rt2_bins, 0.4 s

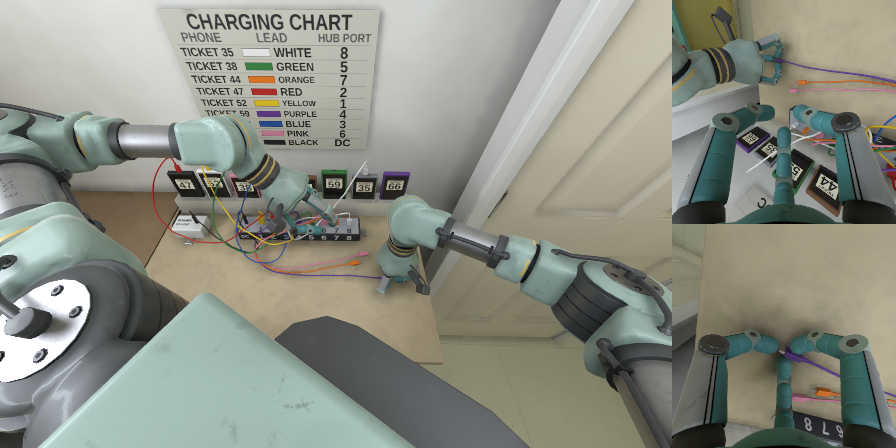R 428 101 -1, 0 0 -100, -47 88 0, 16, tips 0 -16 132, 14 8 132, -14 8 132. L 374 261 180, 32 -52 -79, -80 30 -52, 25, tips 0 21 146, 18 -11 146, -17 -10 147. Base. Head 33 50. Camera 91 45 598, 54 35 -77, 55 -84 0

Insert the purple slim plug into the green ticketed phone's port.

0 128 128 128 128 128 128 225 128 128 128 128 128 128 128 128 128 128 127 128 128 127 127 210 128 128 128 128 128 128 128 128 128 128 128 128 128 128
